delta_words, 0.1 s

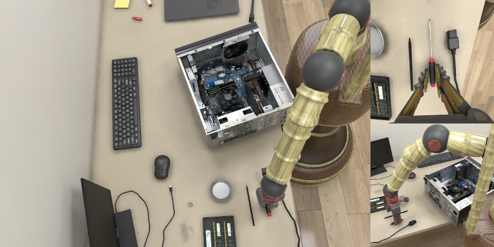R 142 1517 332, 0 100 0, 98 0 19, 17. Camera 1541, -11 90 41, 99 12 0

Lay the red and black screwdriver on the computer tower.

R up 3 close 8
